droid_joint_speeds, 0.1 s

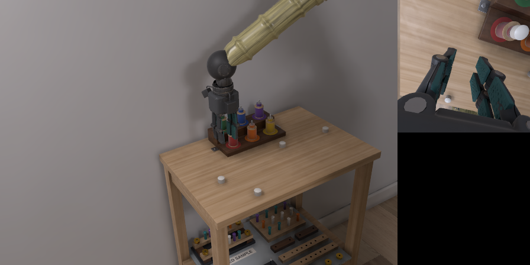R joints 123 -2 43 84 -43 -55 70, 772 148 125, 0 0 -100, -23 -97 0, 36. Torso joints 622. Base. Camera -37 897 776, 68 -54 -50, -66 -75 -8

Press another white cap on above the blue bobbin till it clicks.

[-0.09, -0.31, -0.03, 0.01, 0.02, 0.21, 0.24, 0.68, 0.003, 0.000, 0.000, 0.00]
